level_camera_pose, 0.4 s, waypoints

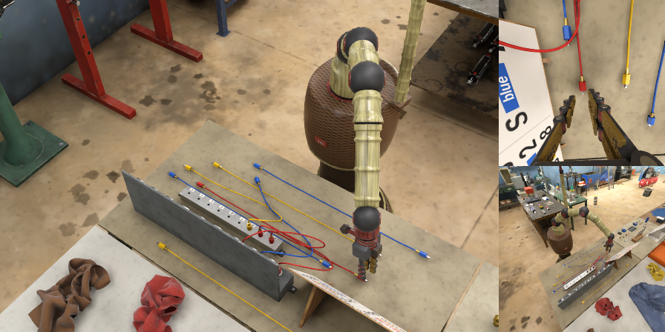R 290 1722 1000, 8 99 -6, 63 0 78, 28. Base. Camera 1792, -4 76 65, 100 6 0
R572930500508599494563500578028 B500500500

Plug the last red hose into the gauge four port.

R567939505508599494560500580028
